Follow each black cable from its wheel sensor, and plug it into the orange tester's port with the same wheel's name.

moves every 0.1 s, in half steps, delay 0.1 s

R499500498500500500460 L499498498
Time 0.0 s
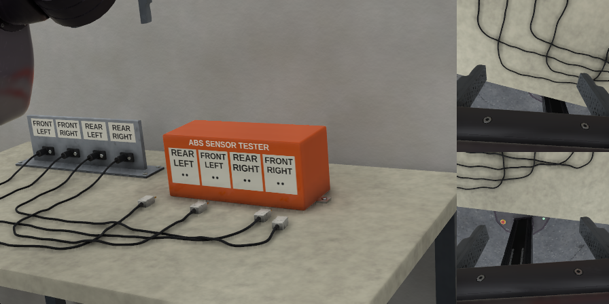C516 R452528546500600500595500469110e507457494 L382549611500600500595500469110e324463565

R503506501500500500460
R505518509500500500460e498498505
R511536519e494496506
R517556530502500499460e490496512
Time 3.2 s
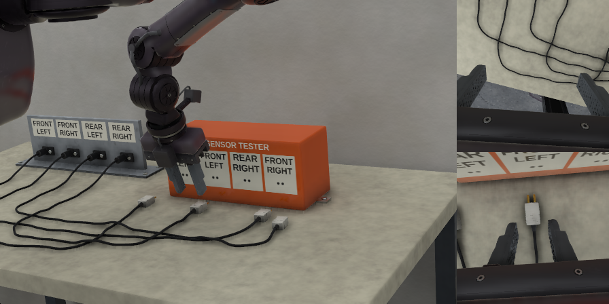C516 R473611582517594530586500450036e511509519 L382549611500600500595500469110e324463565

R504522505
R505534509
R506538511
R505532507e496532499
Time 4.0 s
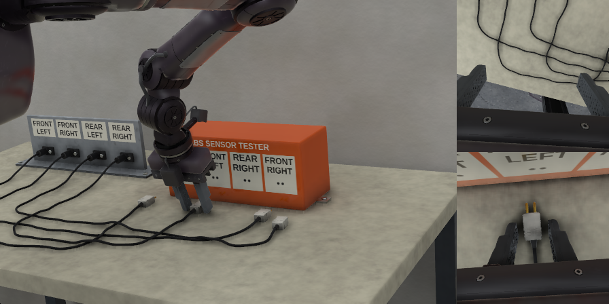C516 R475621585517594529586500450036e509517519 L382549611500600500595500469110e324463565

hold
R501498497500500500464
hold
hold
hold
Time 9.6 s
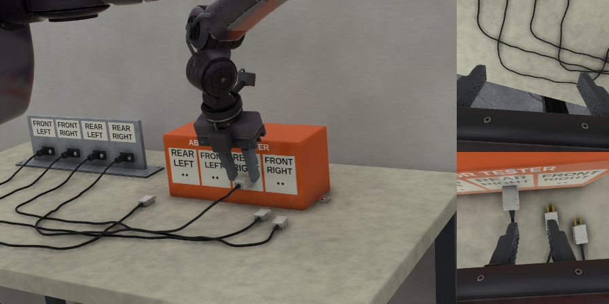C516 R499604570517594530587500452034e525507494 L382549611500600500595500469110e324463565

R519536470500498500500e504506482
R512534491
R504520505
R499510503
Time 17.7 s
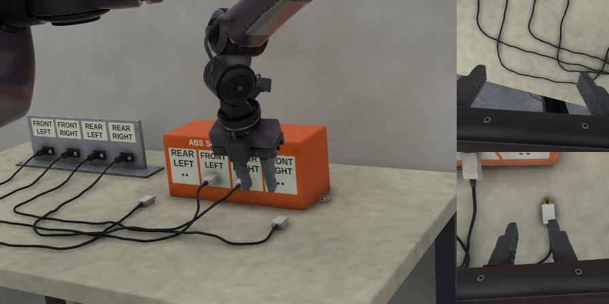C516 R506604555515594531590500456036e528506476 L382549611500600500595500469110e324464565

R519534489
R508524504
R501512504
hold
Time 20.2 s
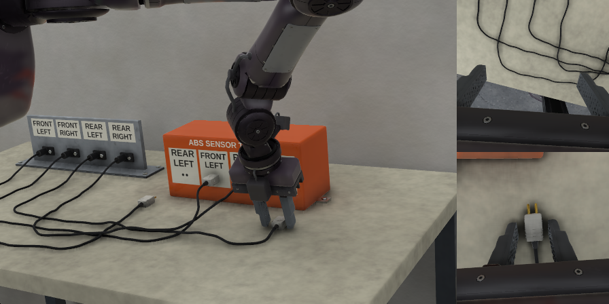C516 R511621557515594531590500457036e528511479 L382549611500600500595500469110e324464565

hold
hold
hold
hold
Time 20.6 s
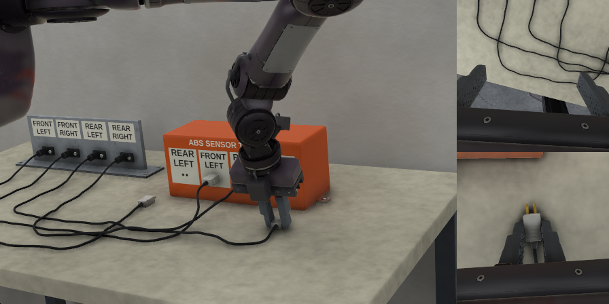C516 R511621557515594531590500457019e528511479 L382549611500600500595500469110e324464565

hold
R497496499
R497486499
R497472499
R497452499e502480493
R494434502500502500500
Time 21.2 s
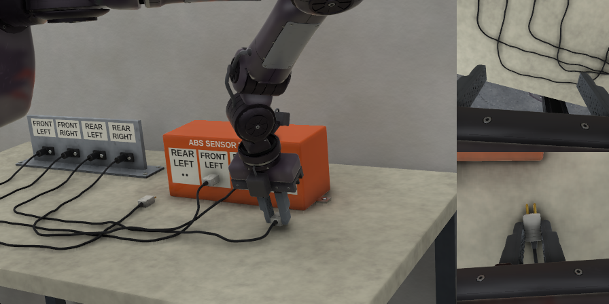C516 R511618557515594531590500457019e528510478 L382549611500600500595500469110e324464565

R474430516
R452438532500504500500
R434462547
R422486556499504498500
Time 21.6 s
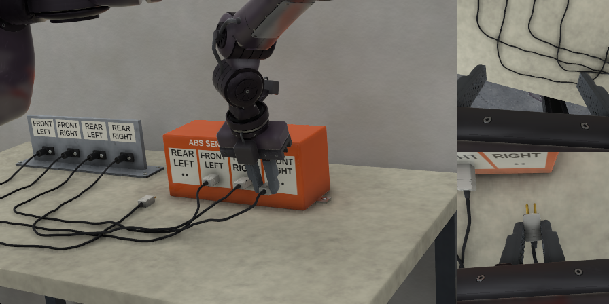C516 R506604560515594531589501455019e528506480 L382549611500600500595500469110e324463565

R419496557499504498500e469498609
R417496558500504500500
R418496555500506500500
R419500553
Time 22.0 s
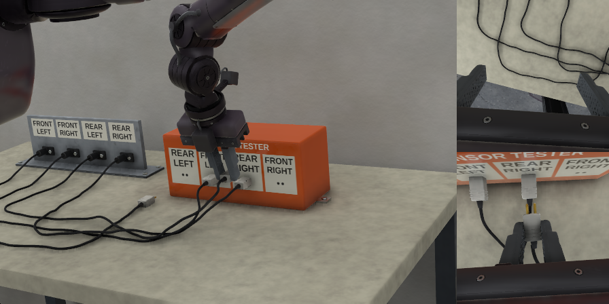C516 R489602574517594530588500453019e522506501 L382549611500600500595500469110e324463565

R420498555501504502500e443510584
R422500554e439504579
R432504552
R445512548502502499500
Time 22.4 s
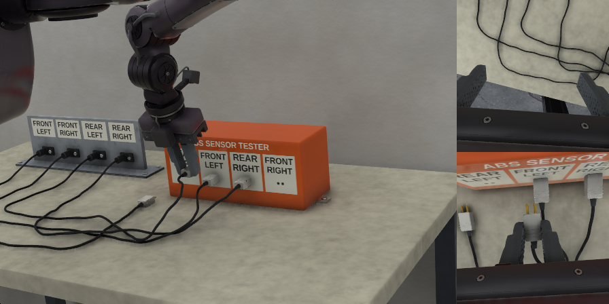C516 R471603586517594529586500450019e510508520 L382549611500600500595500469110e324463565

R467522538
R489528527
R502524516
R505516507
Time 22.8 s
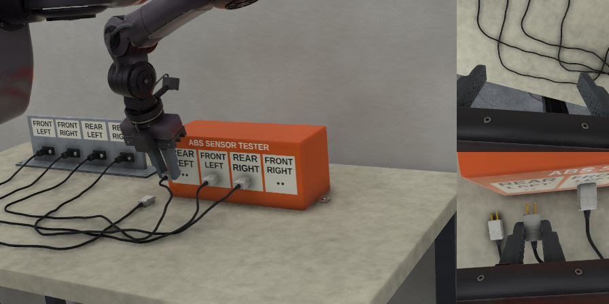C516 R463607595518594529586500449019e501512529 L382549611500600500595500469110e324463565

R504508501
hold
hold
hold
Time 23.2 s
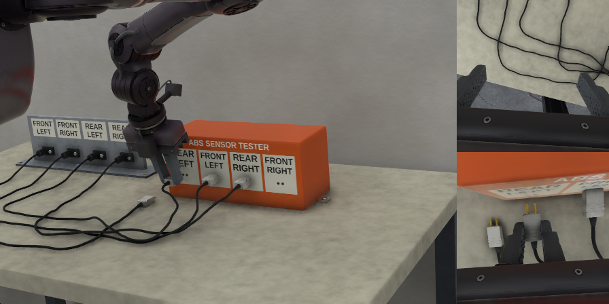C516 R463610597517594530586500449019e500513529 L382549611500600500595500469110e324463565

hold
R501498496
R502498495
hold
hold
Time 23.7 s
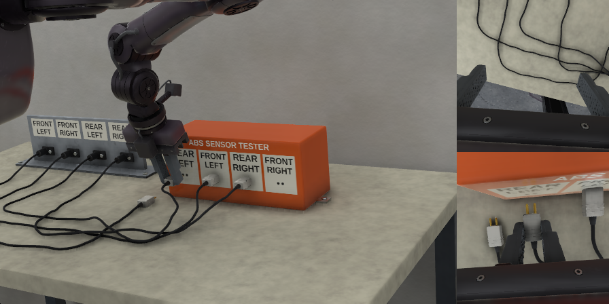C516 R463610596517594530586500449019e500513529 L382549611500600500595500469110e324463565

hold
R503500501498500501500
R504500505
R505498507
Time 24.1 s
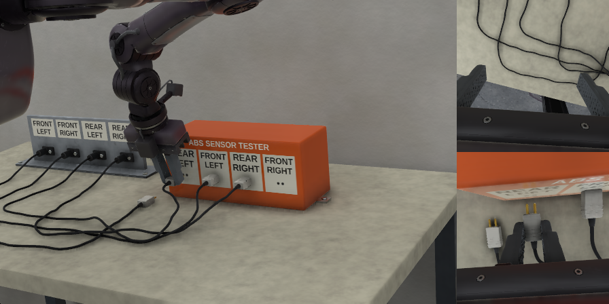C516 R464610597517594529586500449019e500513529 L382549611500600500595500469110e324463565

R506498506
R508498510
R509498514
R510498516502500499500
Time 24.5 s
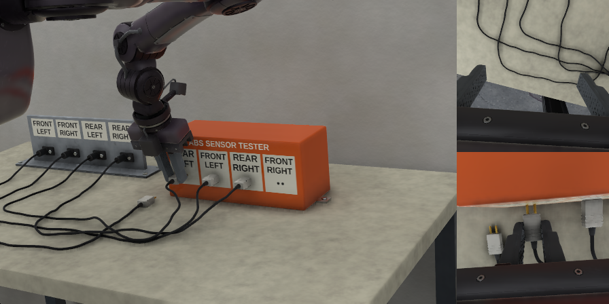C516 R465610599517594529586500449019e500513529 L382549611500600500595500469110e324463565

R513498519504500499500
R515498524506500498500
R518498527507500495500
hold
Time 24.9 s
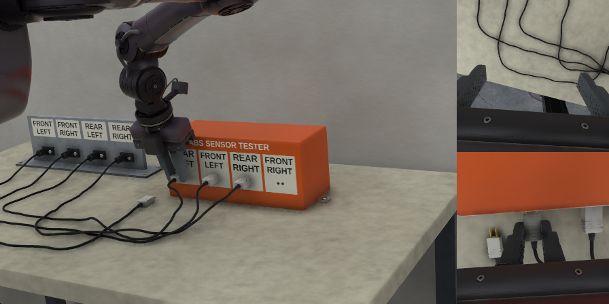C516 R466610600517594528587500450019e499513530 L382549610500600500595500469110e324463565

hold
R510498516506502500500e499490503
R505498507504502501500e502494499
R503498501e500498500
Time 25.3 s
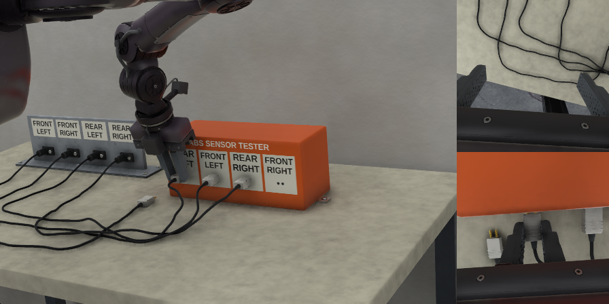C516 R466610600517594529587500450019e498513530 L382549611500600500595500469110e325464565

R500498500502502499500e500502500
Re498506501
hold
hold
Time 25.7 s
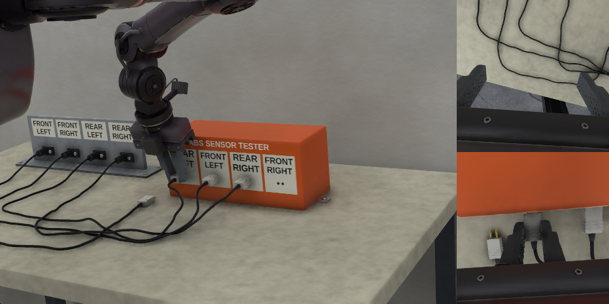C516 R466610600517594529586500449019e499513530 L382549611500600500595500469110e324463565

hold
R505498509502500499500
R510498516504500499500
R514498522506500498500
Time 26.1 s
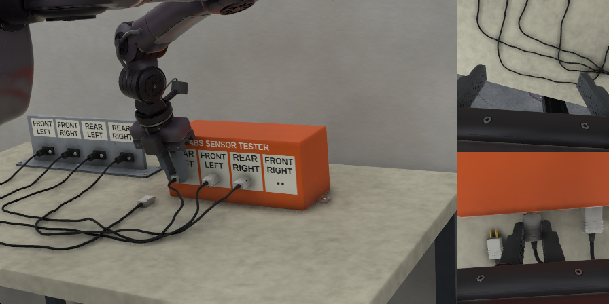C516 R466610600517594529586500449019e499513530 L382549611500600500595500469110e324463565

R518498527508500497500
R520498533
R520496533
hold
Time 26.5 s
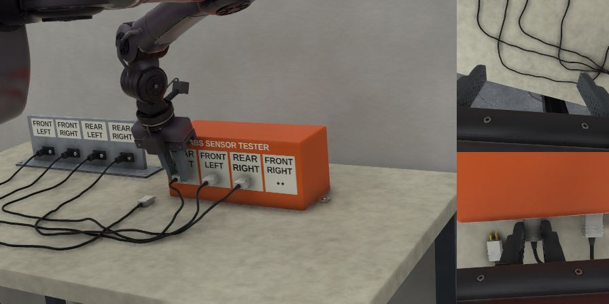C516 R467610601517594529587499450019e498513530 L381549610500600500595500469110e325463565

R518496527509502497500
hold
hold
R514496521508500497500
R509496512506500498500
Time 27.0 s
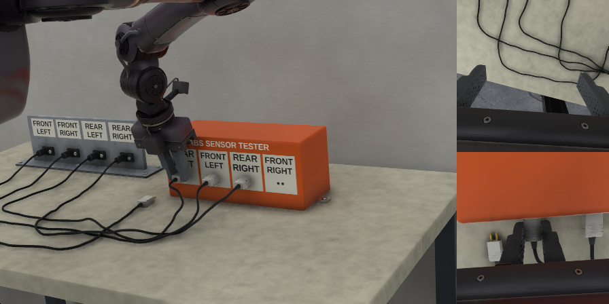C516 R466610601517594529586499450019e498514530 L381549610500600500595500469110e325464566

R504496505504500501500
R500498500503500501500
R499498498
R499498496
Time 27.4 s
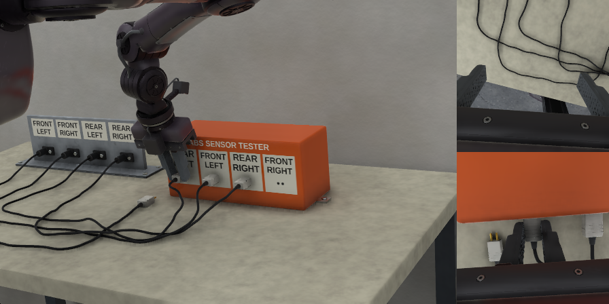C516 R466610601517594529586500450019e499513530 L382549612500600500595500469110e325463566

R498498494e497494503
R498498494500500500500
hold
hold
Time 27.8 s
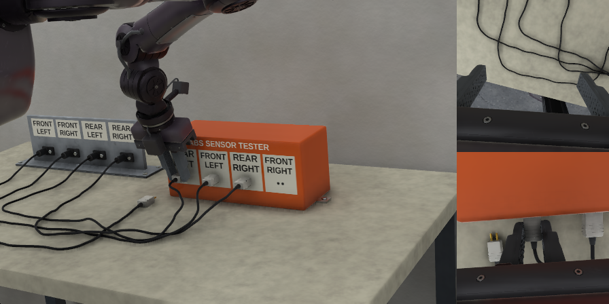C516 R466610601517594530586500449019e499512530 L382549611500600500595500469110e324463565

R498498494500500500517
hold
hold
hold
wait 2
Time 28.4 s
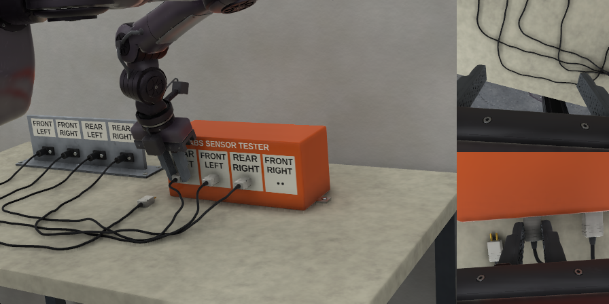C516 R466610601517594530586500450027e499512530 L382549611500600500595500469110e324463565

hold
hold
R499492496
R497482492
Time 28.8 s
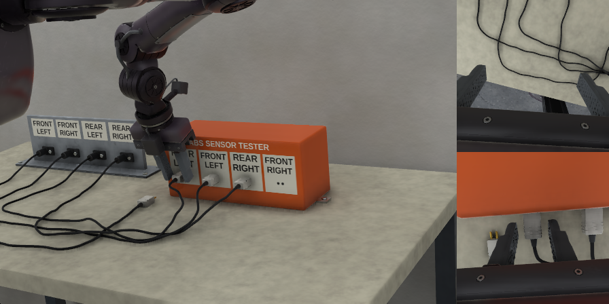C516 R466610601517594530586500449036e499512530 L382549611500600500595500469110e324463565

R483472487
R459468481
R436474481
R419488482
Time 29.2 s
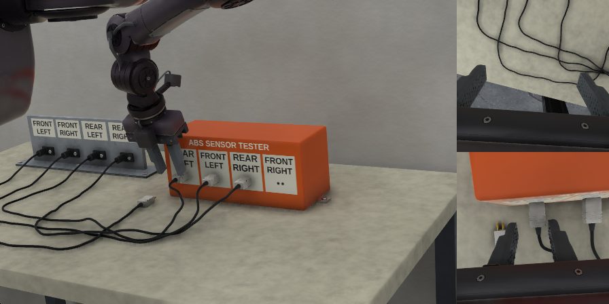C516 R462605599517594530586500449036e499511530 L382549611500600500595500469110e324463565

R427510486500498500500
R451530499e461514522
R476536504e471518515
R495526504e488526502
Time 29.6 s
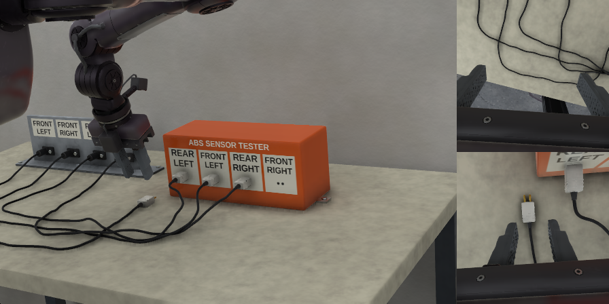C516 R447607597517594530587500450036e490513536 L382549611500600500595500469110e324463565

R504514501
R506506498
hold
hold
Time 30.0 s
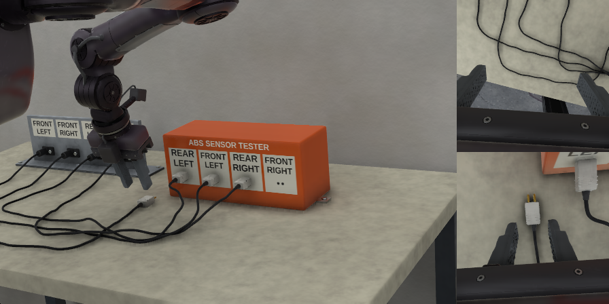C516 R446611598517594530587500450036e489516536 L382549611500600500595500469110e324463565

R501510502e496516499
R505524507e494534496
R508534510e495546491
R510538509e491542493
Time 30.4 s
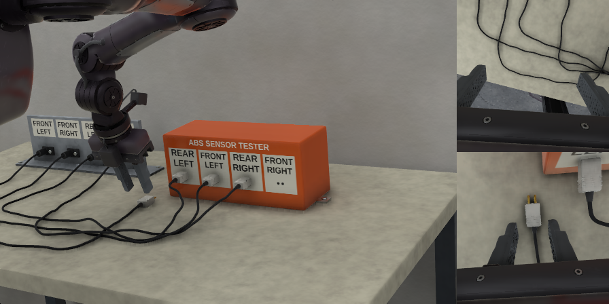C516 R446614599517594530587500450036e489520535 L382549611500600500595500469110e324463565

R508530505e490528497
R504518505
hold
R501502497
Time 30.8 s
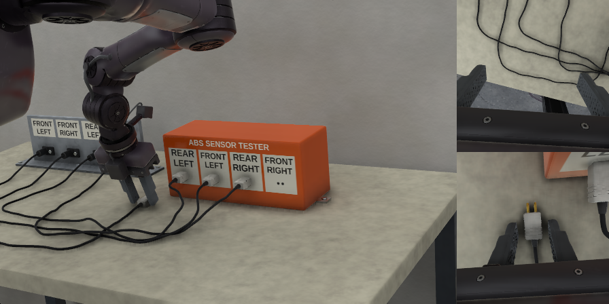C516 R448621601517594530587500450036e488526534 L382549611500600500595500469110e324464565

hold
hold
R501498497500500500464
hold
hold
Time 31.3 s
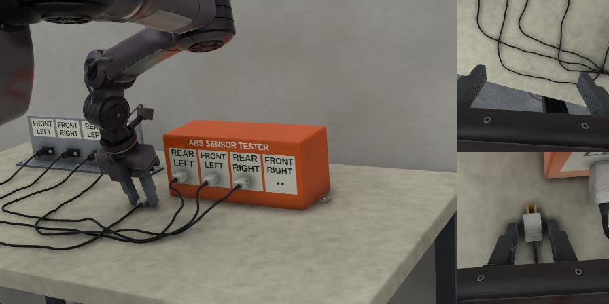C516 R448621601517594530587500450036e488526534 L382549611500600500595500469110e324463565

hold
hold
hold
R501496497
R501484497
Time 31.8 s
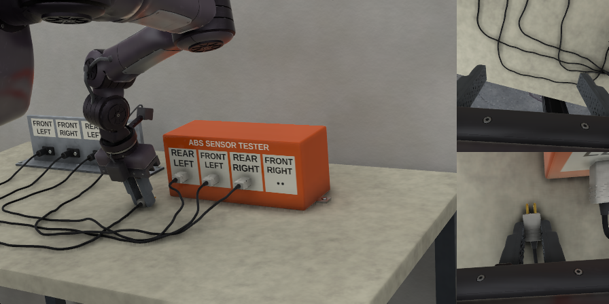C516 R448621601517594530587500450019e488526534 L382549611500600500595500469110e324463565

R501470497
R502450495
R509432490
R535430479
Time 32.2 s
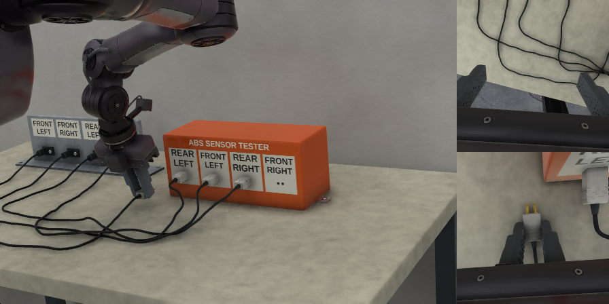C516 R448615601517594530587500450019e489524534 L382549611500600500595500469110e324463565

R561444463e559468468
R581468454500502500500e568474454
R590488448e572488440
R591498446e567492433
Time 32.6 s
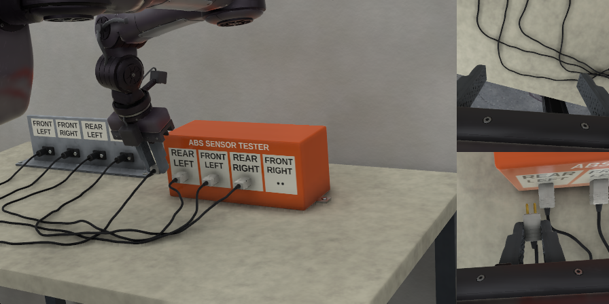C516 R460603594517594530587500450019e502517527 L382549611500600500595500469110e324463565

R589500447e563490428
R589500447e554488427
R589500447
R590498448
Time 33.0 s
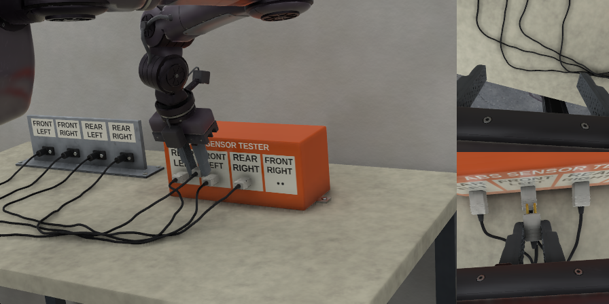C516 R480603583517594530586500450019e517515510 L382549611500600500595500469110e324463565

R590500448
R583504453500502500500
R571510462
R553520477
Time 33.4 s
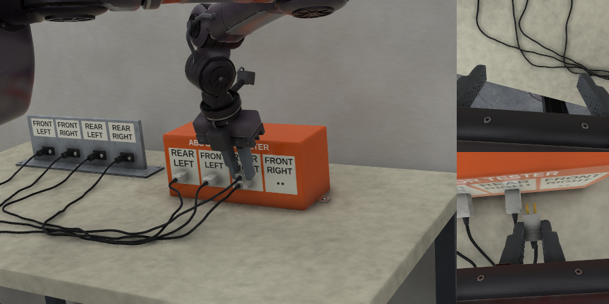C516 R500603572517594530586500449019e525513491 L382549611500600500595500469110e324463565

R535530492
R519528500
R505518502e497500514
R498508501e497498514
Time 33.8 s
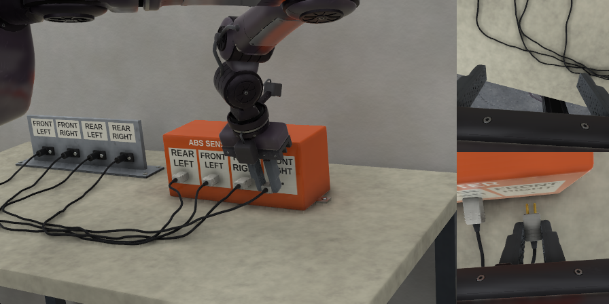C516 R509609569517594530586500449019e526514486 L382549611500600500595500469110e324463565

R498500501
hold
hold
hold
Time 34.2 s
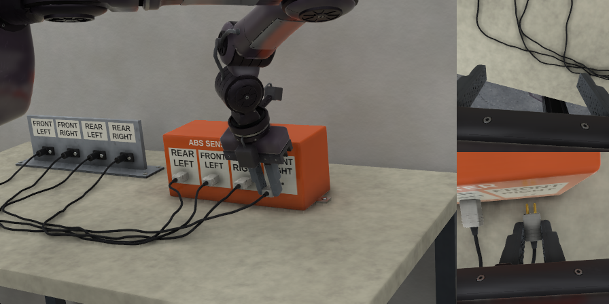C516 R509611570517594530586500449019e526514487 L382549611500600500595500469110e324463565

hold
hold
R497498499
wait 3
R501498502
R503498508498500501500
R503496509
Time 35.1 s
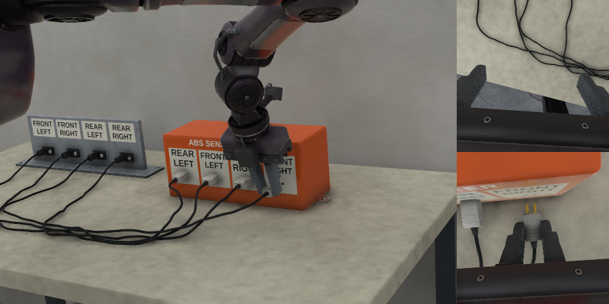C516 R509611570517594530586500449019e526514487 L382549611500600500595500469110e324463565

R503496508
R505498509
R507498512
R508498516502500499500
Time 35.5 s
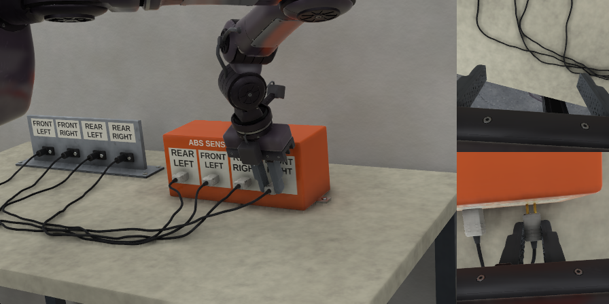C516 R510610572517594529586500449019e526514489 L382549611500600500595500469110e324463565

R512498521504498499500
R513498523506500498500
R516498526
R512496521505500496500
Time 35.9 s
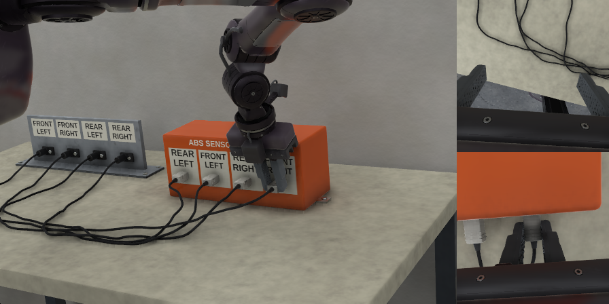C516 R512610575517594529586500449019e525514491 L382549611500600500595500469110e324463565

hold
R506498511504500499500
R501498502502500499500
R497498499
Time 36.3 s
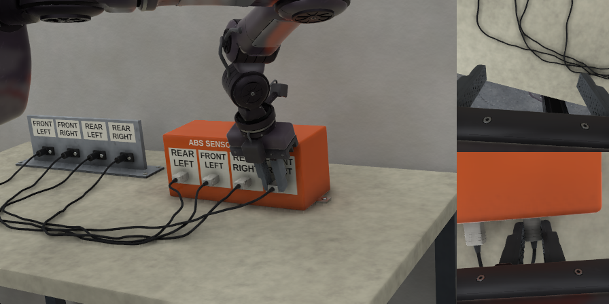C516 R512610575517594529586500449019e525515491 L382549611500600500595500469110e325463565

R496498495500500500500
hold
hold
R497498497501500502531
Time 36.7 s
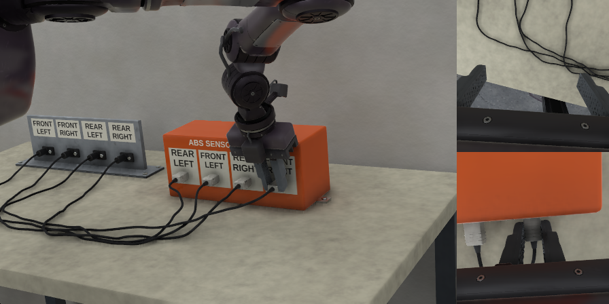C516 R512610575517594529586500449019e525514490 L382549611500600500595500469110e324463565

hold
R497498497500500500500
R497498497
hold
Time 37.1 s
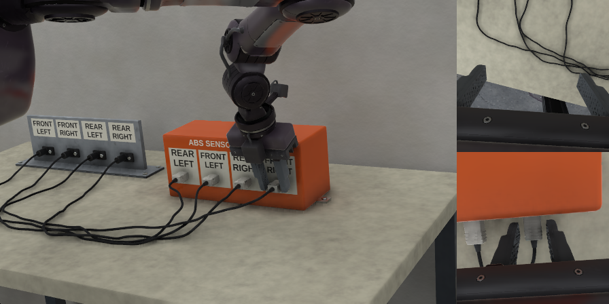C516 R511610574517594529586500449039e525514490 L382549611500600500595500469110e324463565

hold
R499496498
R496488495
R495474491
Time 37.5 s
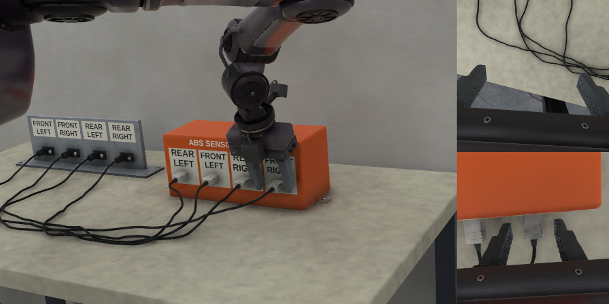C516 R511610574517594529586500449050e525514490 L382549611500600500595500469110e324463565

R490456484
R485440476
R478428463
R473424454e509468471
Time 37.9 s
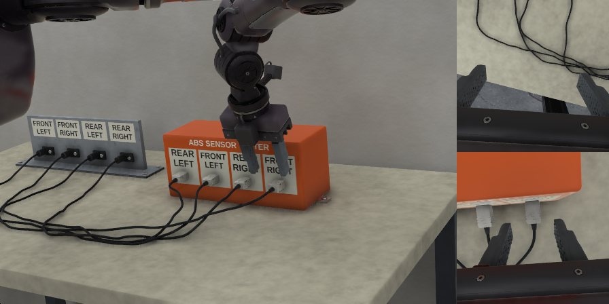C516 R509599570517594529586500449050e527512486 L382549611500600500595500469110e324463565

R470426451e507472472
R469436450
R473448454
R478460463
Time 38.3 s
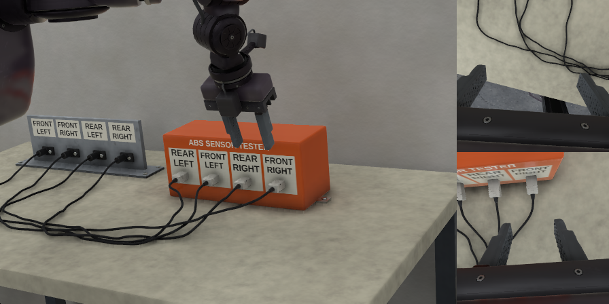C516 R503584559517594530586500449050e528506478 L382549611500600500595500469110e324463565

R485472476
R490482484
R495490491
hold
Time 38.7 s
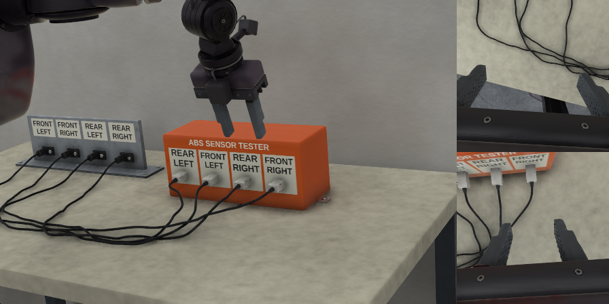C516 R500579555517594529586500449050e528505474 L382549611500600500595500469110e324463565

hold
hold
hold
hold
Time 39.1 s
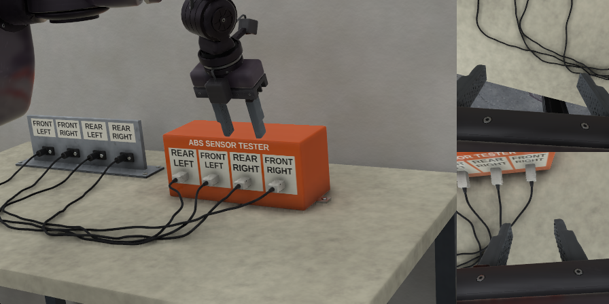C516 R500579555517594529586500449050e529504474 L382549611500600500595500469110e324463565

hold
hold
hold
hold
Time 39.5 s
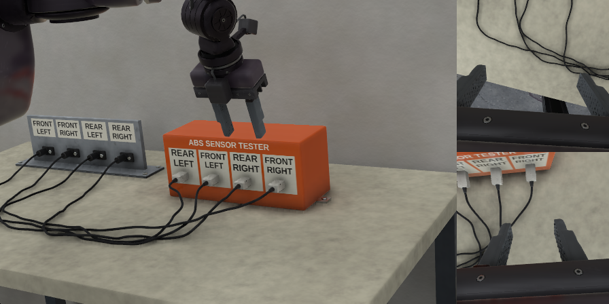C516 R500579555517594529586500449050e529504474 L382549611500600500595500469110e324463565

done
